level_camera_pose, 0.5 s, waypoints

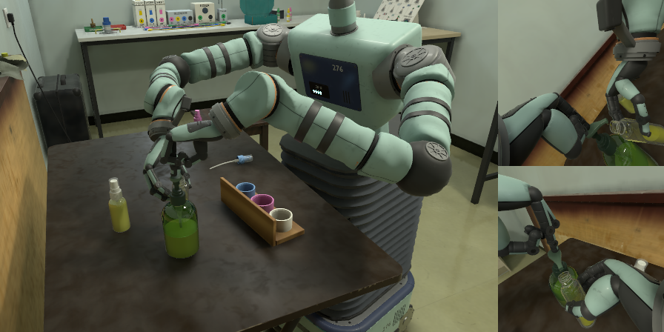R -143 392 694, 59 69 -42, -73 24 -64, 25, tips 12 19 105, 19 56 106, 4 57 106. L -133 327 642, -34 94 -6, 92 34 17, 0, tips 18 -37 68, 14 -41 105, 5 -37 63. Base. Camera 1235, 0 44 90, 100 1 0
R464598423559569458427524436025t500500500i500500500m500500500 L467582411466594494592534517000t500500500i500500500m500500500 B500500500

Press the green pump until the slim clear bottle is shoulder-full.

R464598423559569459427524436010t503529490i498481494m500490496 L467584411467594494593534517000t500499500i501500500
